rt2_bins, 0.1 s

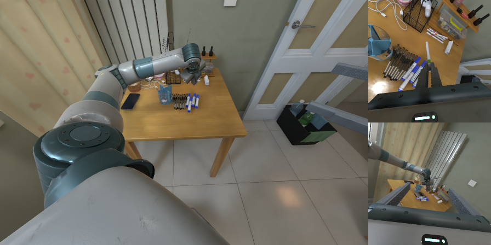R 539 -14 390, 7 100 -7, 95 -4 30, 128. L 669 483 138, 51 30 -81, 86 -19 47, 9. Camera 113 54 570, 48 45 -75, 68 -74 0

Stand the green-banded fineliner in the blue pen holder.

0 128 128 128 128 128 128 0 122 134 136 117 124 137 255
